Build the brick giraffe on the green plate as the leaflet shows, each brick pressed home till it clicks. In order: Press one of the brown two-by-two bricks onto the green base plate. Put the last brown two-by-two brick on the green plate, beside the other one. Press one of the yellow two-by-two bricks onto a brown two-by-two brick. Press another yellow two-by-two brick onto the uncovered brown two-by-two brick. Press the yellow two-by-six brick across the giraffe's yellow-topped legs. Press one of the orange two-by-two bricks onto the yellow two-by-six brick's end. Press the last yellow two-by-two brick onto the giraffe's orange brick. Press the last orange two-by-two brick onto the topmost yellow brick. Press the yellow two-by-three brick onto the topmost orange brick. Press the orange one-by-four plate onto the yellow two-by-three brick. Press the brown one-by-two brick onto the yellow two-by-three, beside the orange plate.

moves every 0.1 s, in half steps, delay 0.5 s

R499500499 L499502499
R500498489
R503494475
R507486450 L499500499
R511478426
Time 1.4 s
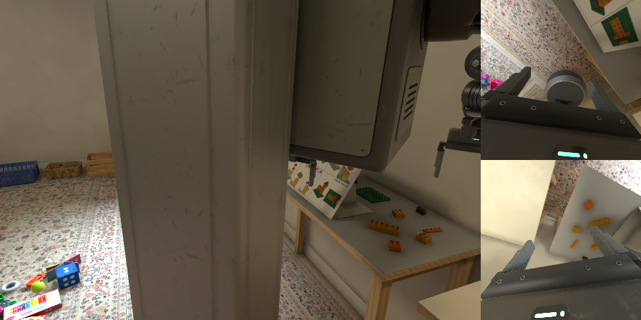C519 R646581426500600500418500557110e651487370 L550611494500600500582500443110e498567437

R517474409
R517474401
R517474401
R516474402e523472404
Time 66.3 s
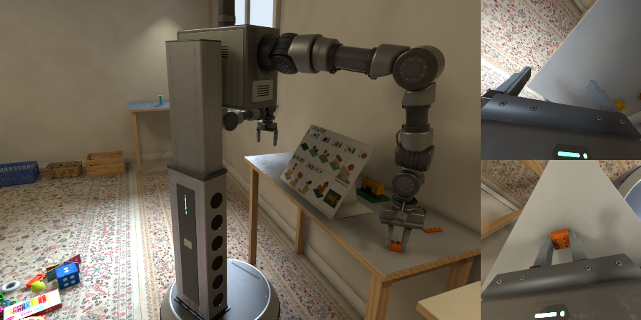C519 R621642443500600500405500531031e611510441 L539626676500600500575500434110e482581624

R547484595
R547486595
R544486595500498500500
R541486598500496500500
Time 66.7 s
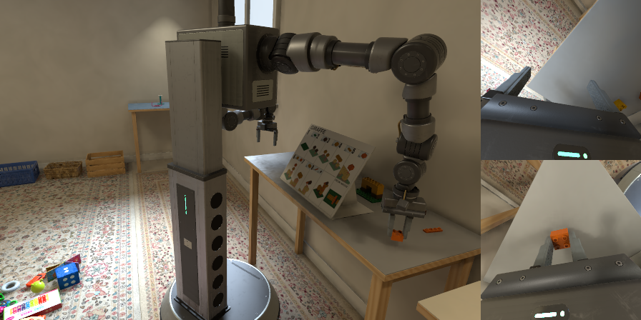C519 R625634452500600500405500531031e610506439 L539625675500600500575500434110e482581624

R535486598500488500500
R527486600500480500500
R517486602500472500500
R510486603500466500500
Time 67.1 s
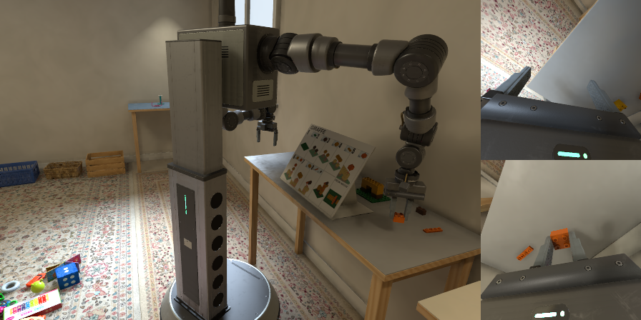C519 R635630471500600500405500531031e615510445 L539626675500600500575500434110e482581624

R507486603500462500500e531514565
R504486603500460500500e531510571
R504488600499462499500e530506575
R503490599500462500500e524512572
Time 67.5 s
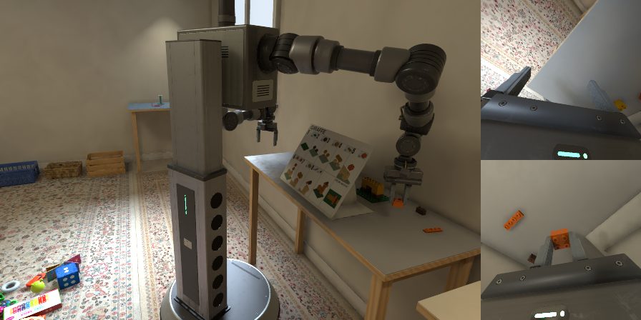C519 R642626492500600500402500520031e621515455 L539626676500600500575500434110e482581624

R503496585500466500500e520508568
R501504566500474500500e514510559
R500512542501484499500
R499518518500492500500
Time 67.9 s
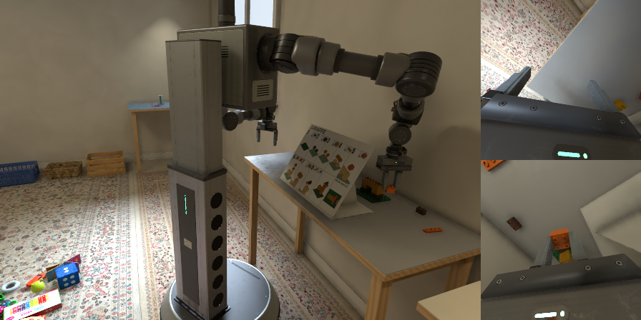C519 R644622517500600500401500488031e628518470 L539626676500600500575500434110e482581624

R500514506
hold
hold
hold
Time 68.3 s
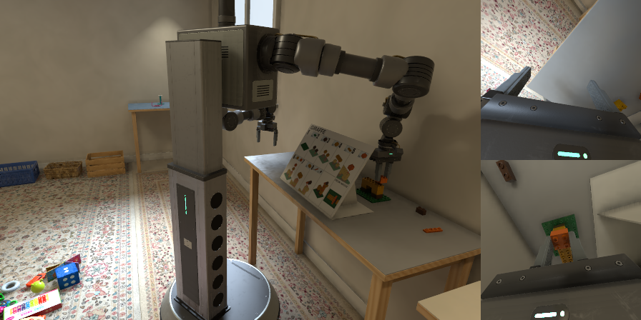C519 R644622531500600500405500470031e631521483 L539626676500600500575500434110e482581624

hold
hold
hold
R500506500
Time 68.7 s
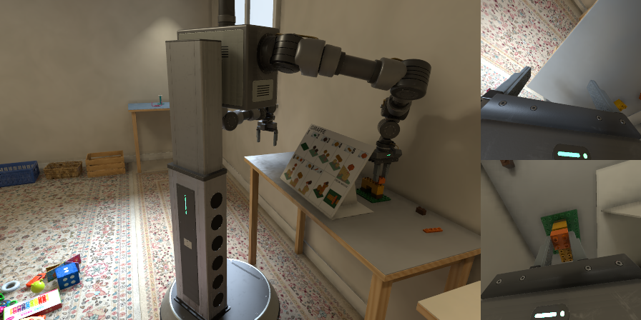C519 R644624533500600500405500468031e631521484 L539626676500600500575500434110e482581624

R499510501
R499510501
R500508500
R500508500
R500510500
R500512500
R500518500
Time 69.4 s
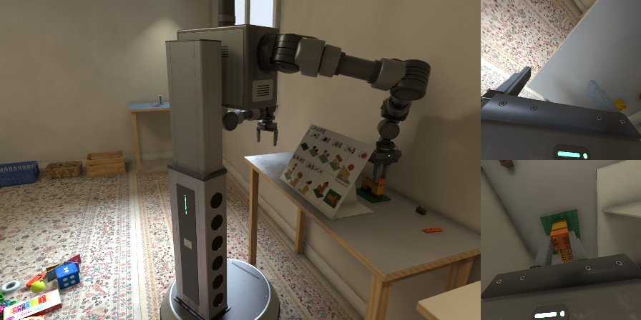C519 R644625533500600500405500468031e631522484 L539626676500600500575500434110e482581624

R500522500
R500524500
R500524500
hold
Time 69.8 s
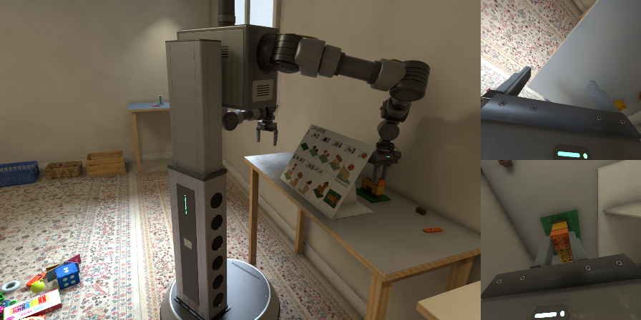C519 R644626533500600500405500468031e631523485 L539625676500600500575500434110e482581624

hold
R500514500
R500504500
hold
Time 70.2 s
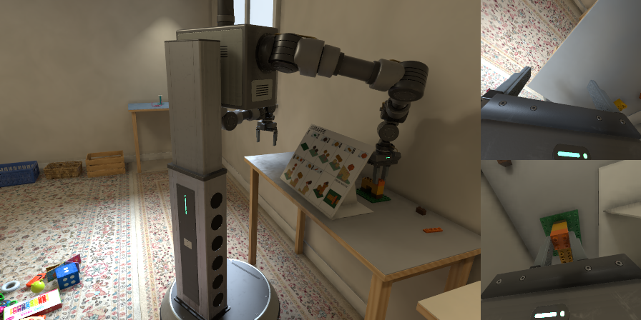C519 R644627533500600500405500468031e631523485 L539625675500600500575500434110e482581624

R500502500500500500522
hold
hold
hold
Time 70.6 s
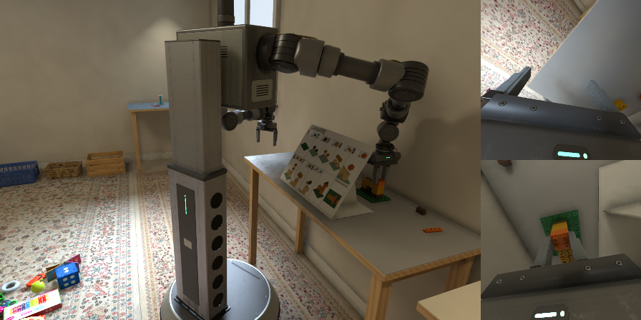C519 R645627533500600500405500468031e631523485 L539626676500600500575500434110e482581624

hold
hold
R499484504
R494468511500496500500
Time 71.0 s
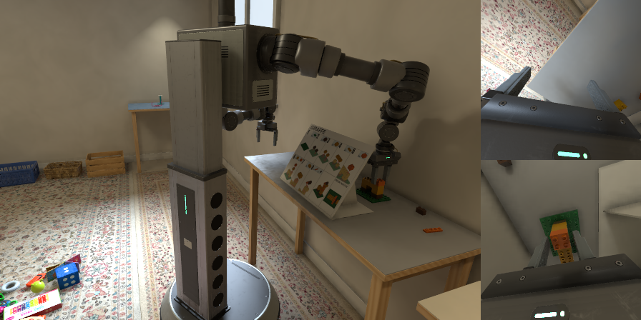C519 R644627533500600500405500468053e631523485 L539626676500600500576500434110e482581624

R487464535500482500500
R477470565500468500500
R469482591500456500500
R466496599500452500500
R462502603500452500500e504500598
